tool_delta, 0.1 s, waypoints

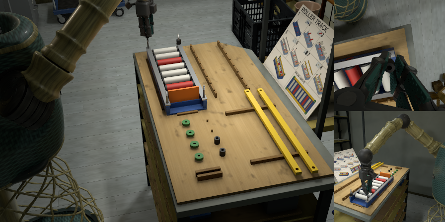R -131 844 1737, 0 100 0, 32 0 95, 15. Base. Camera 989, -3 60 80, 100 5 0

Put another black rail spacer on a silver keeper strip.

R500500508500500500485 B500500500
